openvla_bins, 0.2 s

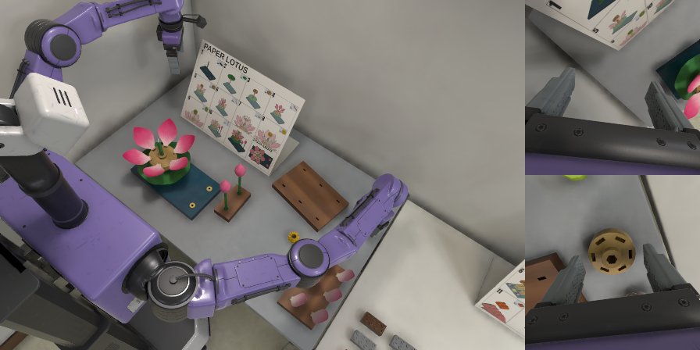R 329 151 1165, -7 52 85, 56 72 -40, 78. L -276 -375 1181, -7 53 85, 0 85 -53, 94. Base. Camera 1085, 7 -52 -85

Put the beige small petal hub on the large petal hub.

128 131 134 128 128 128 211 128 128 128 128 128 128 255 128 128 128
